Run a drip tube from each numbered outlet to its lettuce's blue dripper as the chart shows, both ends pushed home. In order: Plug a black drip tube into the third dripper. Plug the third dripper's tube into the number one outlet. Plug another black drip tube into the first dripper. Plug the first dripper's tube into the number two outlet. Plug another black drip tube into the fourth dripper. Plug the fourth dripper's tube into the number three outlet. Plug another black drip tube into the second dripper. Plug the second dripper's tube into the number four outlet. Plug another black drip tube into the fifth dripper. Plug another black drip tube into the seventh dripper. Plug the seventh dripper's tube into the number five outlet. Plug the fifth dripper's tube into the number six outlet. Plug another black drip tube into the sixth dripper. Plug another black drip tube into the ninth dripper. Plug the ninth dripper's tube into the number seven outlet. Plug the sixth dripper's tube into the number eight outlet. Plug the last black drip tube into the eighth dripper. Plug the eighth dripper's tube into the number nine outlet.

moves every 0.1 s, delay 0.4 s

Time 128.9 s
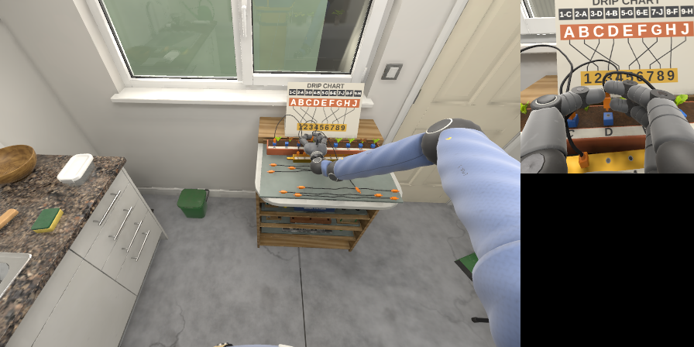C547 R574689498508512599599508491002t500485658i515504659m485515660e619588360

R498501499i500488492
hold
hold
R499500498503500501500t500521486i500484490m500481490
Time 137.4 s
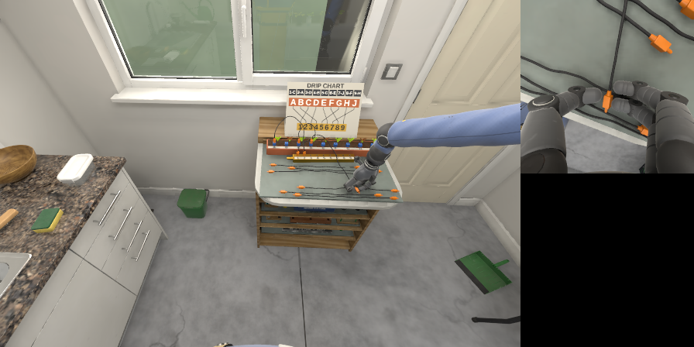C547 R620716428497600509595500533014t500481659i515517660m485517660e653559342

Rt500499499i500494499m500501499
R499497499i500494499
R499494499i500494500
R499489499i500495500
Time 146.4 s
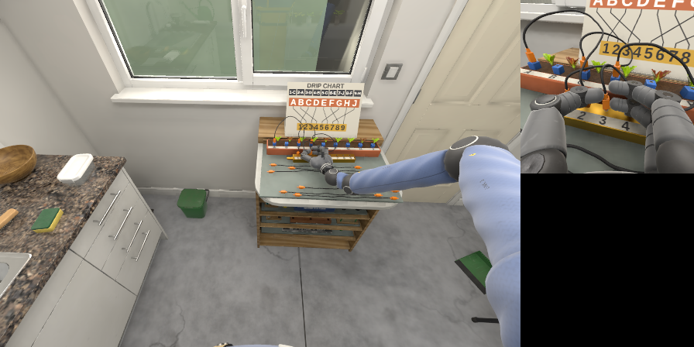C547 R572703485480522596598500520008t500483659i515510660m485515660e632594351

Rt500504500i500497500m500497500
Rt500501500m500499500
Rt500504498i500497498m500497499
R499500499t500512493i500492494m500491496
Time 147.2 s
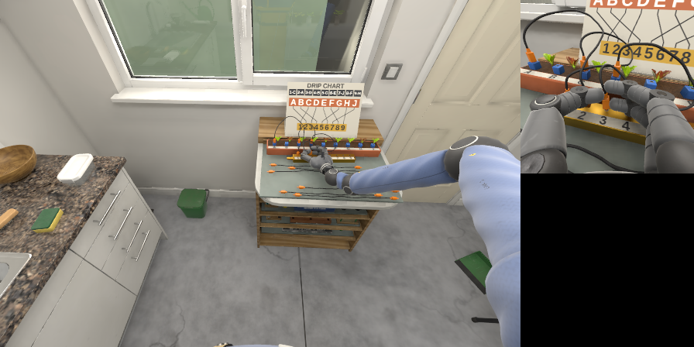C547 R572703485480522596598500520003t500484659i515505660m485514660e632594351

R498515499t500522485i500484489m500482490
R499515499
Rm500481490
R499506498
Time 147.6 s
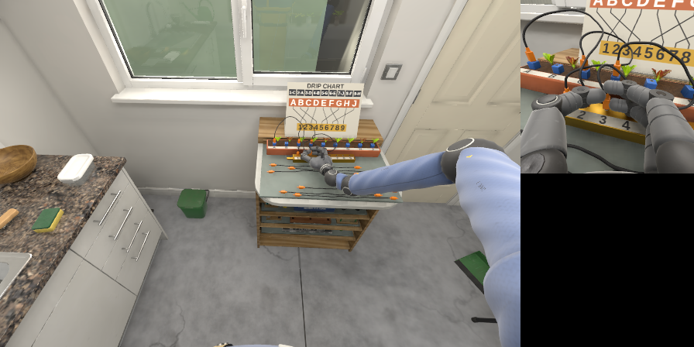C547 R572703486480521596598500520000t500486658i515503659m485514659e631596351

R498499498
R498497498
hold
hold
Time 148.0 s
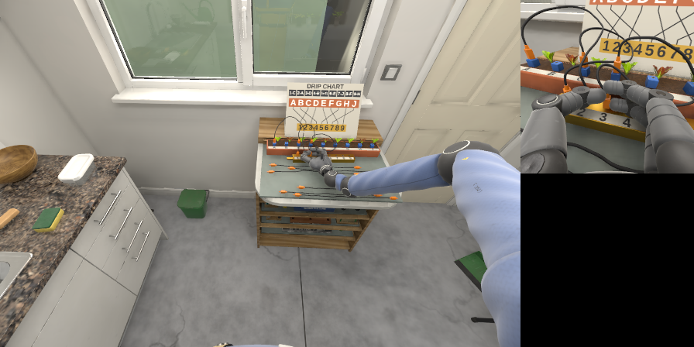C547 R572705487480521596598500520000t500487658i515503659m485514659e630598352

R498497498
R499497498500500500500
hold
Ri500483489m500480489
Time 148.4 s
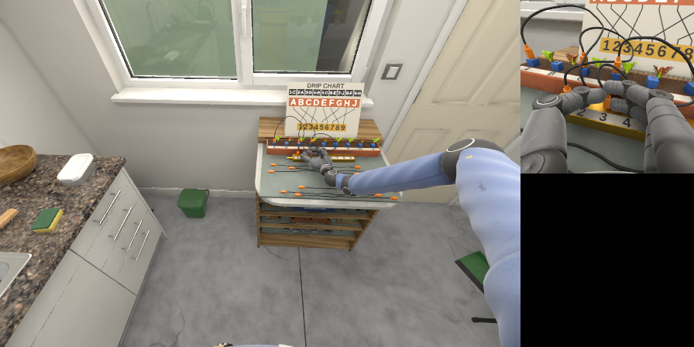C547 R572705485480522596598500520000t500487658i515503659m485514660e631596351

hold
Rt500520486i500484490m500482490
Rt500511492i500495495m500490494
Rt500498498i500510499m500501498
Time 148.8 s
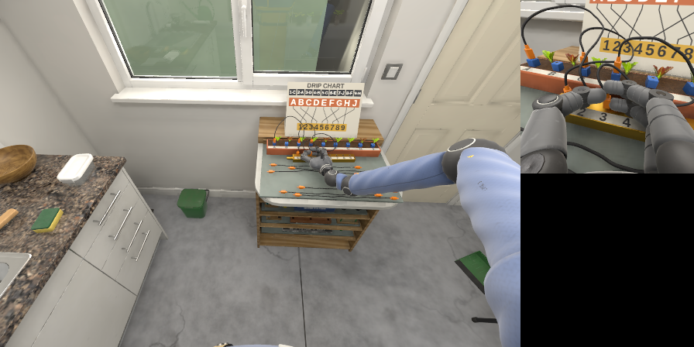C547 R572705485480522595598501520000t500487658i515503659m485514660e631596350

Rt500491501i500517501m500507500
Rt500490501i500518501m500508500
Rt500492501i500512501m500507501
Ri500504500m500502500
hold
R498498499i500499500
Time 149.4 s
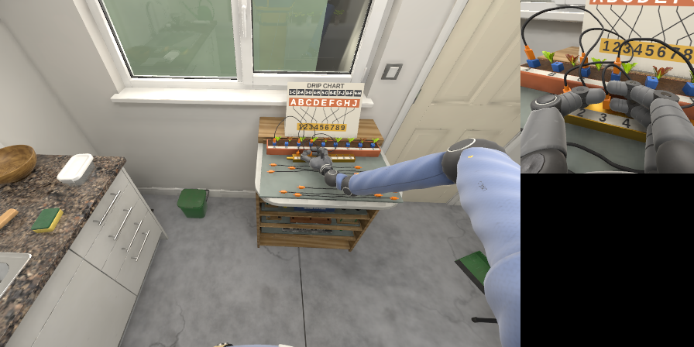C547 R572704485480522596598500520007t500484658i515511659m485516659e631596350

R499497497501502500500
R499494493501504500500
R500489489500507500500t500501500
R500482486499511500500
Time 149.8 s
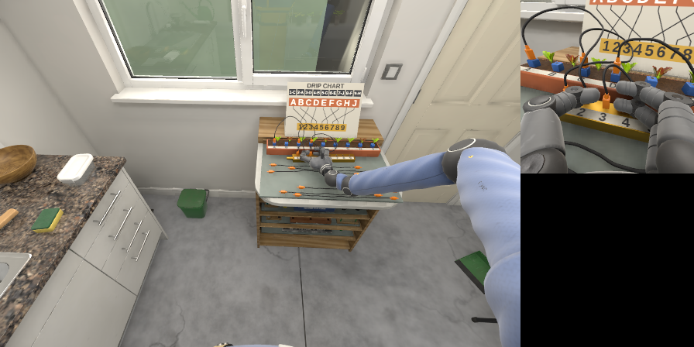C547 R572704485480522596598500520022t500477658i515522660m485521660e631596350

R499476484499516501500
R495473484497519502500
R488474486494521505500e503494500
R482477488492521509500e502503498
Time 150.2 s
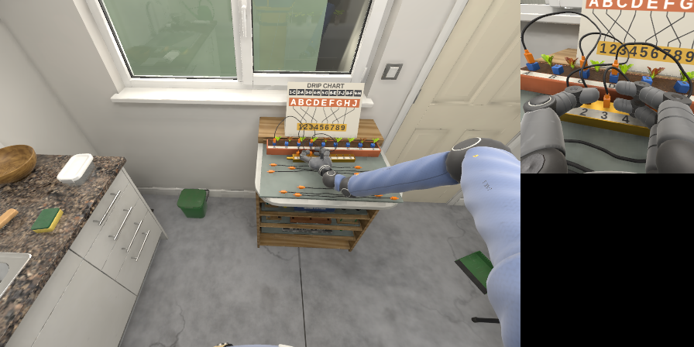C547 R572701482488522597599501513022t500477659i515521660m485521660e633595350

R478484490490518511500e503514493
R478490491489515511500e501523491
R479493492490513511500e497529491
R480494493490512510500e492535491
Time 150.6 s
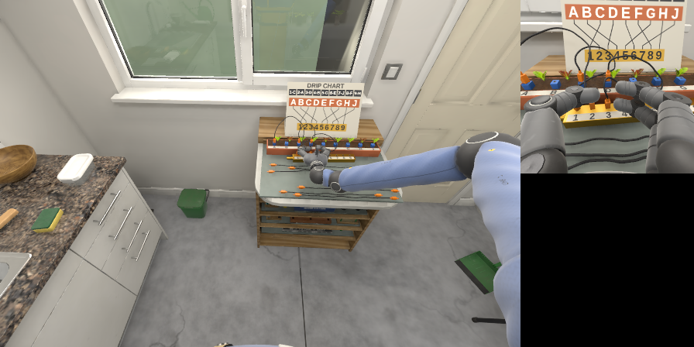C547 R570691476513528595599506485022t500477659i515521660m485521660e636590349

R481496494490511510500e487539492
R482497494491510510500e482543491
R482497494491510509500e476549490
R482497494491511509500e467554489
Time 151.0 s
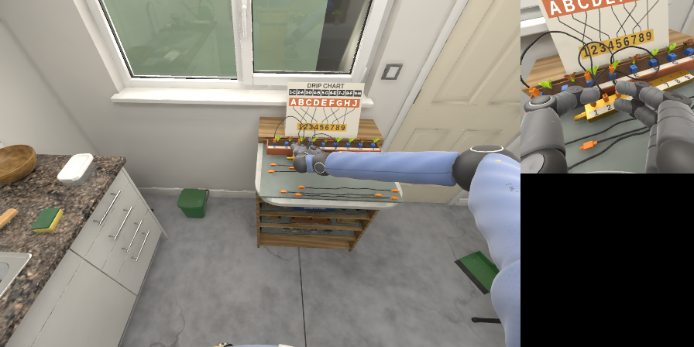C547 R562688472527545585591518462022t500477659i515521660m485521660e637598346

R482497495491511510500e460555489
R482497495491511510500e454552490
R482497495491511509500e446548491
R480498494491512509500e438545492
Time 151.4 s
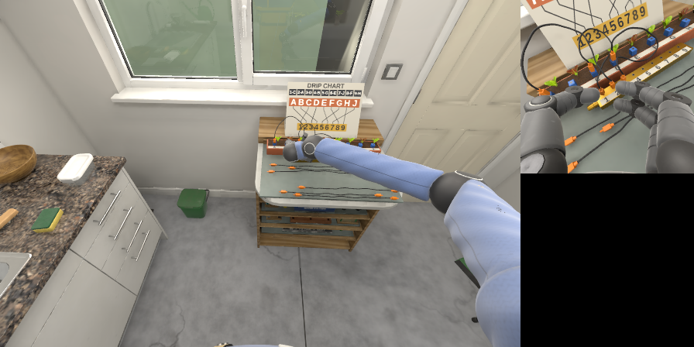C547 R554688469532560573580524446022t500477659i515521660m485521660e630616342

R479498494491512510500
R479498494491512510500
R479497494491513510500
R478498494490513510500e432515498
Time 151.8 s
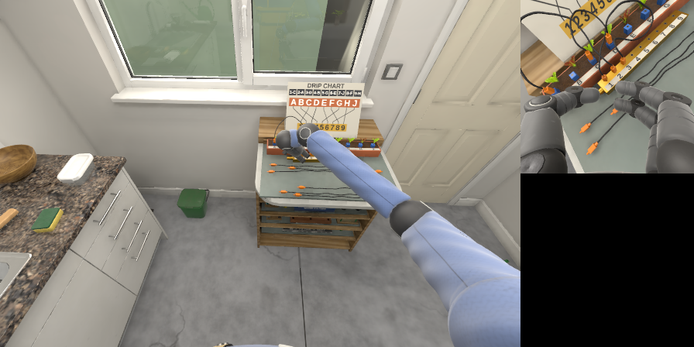C547 R547688467532574559567527430022t500477659i515521660m485521660e611640336

R477498494490513510500e438509499
R474499493489514512500e441503501
R470498492487517515500e440494505
R469499492485518516500e444486509
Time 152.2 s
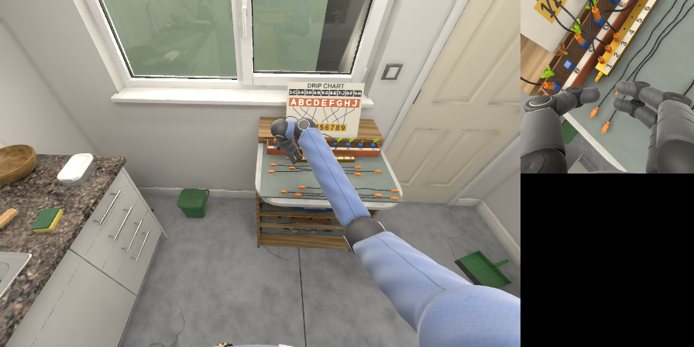C547 R539689464527587541548525416022t500477659i515521660m485521660e580655332

R470500493486517514500
R476500494489514511500
R484498496493509507500
R491498497496505504500
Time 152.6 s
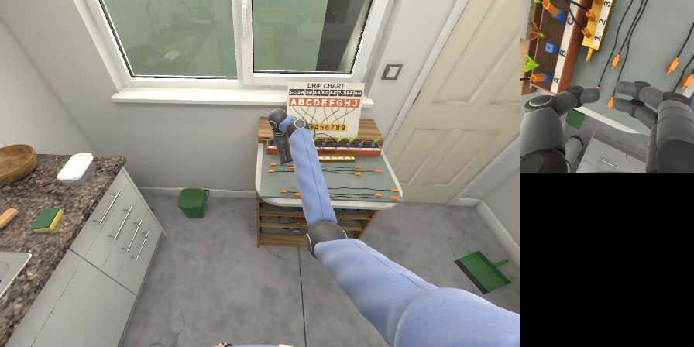C547 R529691460514597518523515404022t500477659i515521660m485521660e552658331

hold
hold
hold
hold
